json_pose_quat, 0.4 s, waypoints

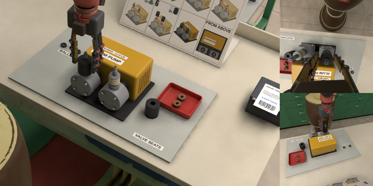R 483 -52 954, -1 -1 -100, -19 98 0, 56. Camera -321 -680 1880, 61 33 -72, 55 -83 9
{"arm": {"position": [0.483, -0.052, 0.954], "rotation": [0.006, 0.094, -0.996, 0.002], "gripper": 0.056}}

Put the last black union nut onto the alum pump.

{"arm": {"position": [0.484, -0.057, 1.013], "rotation": [0.004, 0.289, -0.957, 0.002]}}
